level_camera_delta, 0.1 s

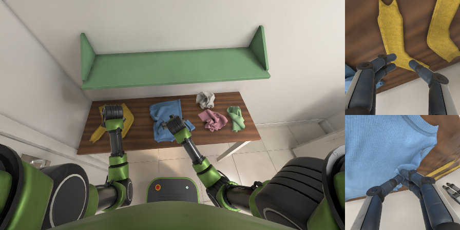R -51 751 388, -54 79 28, -73 -28 -62, 0, tips 0 -6 146, 12 4 147, -12 3 147. L -341 711 407, -2 97 24, -87 -13 47, 26, tips 0 22 145, 12 -21 146, -12 -21 146. Base. Camera 1612, 0 85 52, 100 0 0

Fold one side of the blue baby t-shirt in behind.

R500500500500500500501t500524486i500480489m500480489 L537511540497487497501t500500500i500500500m500500500
